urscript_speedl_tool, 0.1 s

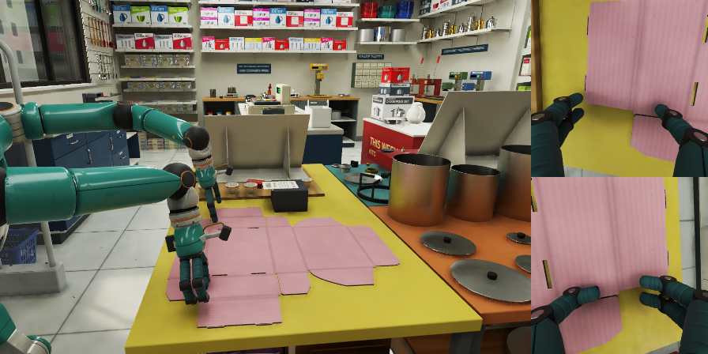R -125 424 591, 20 96 -21, 3 -22 -98, 48, tips 0 -33 129, 12 32 131, -12 32 130. L -160 406 1012, 16 98 15, 12 13 -98, 100, tips 0 59 146, 12 -58 147, -12 -58 147. Base. Camera 1254, 0 29 96, 100 0 0

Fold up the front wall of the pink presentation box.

speedl(in_tool([-0.022, 0.003, -0.005, 0.00, 0.00, 0.00]), a=5) # right
rq_move(154) # right
set_thumb([0.000, 0.000, 0.000]) # right
set_index([0.000, 0.000, 0.000]) # right
set_middle([0.000, 0.000, 0.000]) # right
speedl(in_tool([-0.018, 0.002, -0.006, 0.00, 0.00, 0.00]), a=5) # left
rq_move(49) # left
set_thumb([0.000, 0.005, -0.010]) # left
set_index([0.000, 0.000, 0.000]) # left
set_middle([0.000, 0.000, 0.000]) # left
set_base([0.000, 0.000, 0.00])
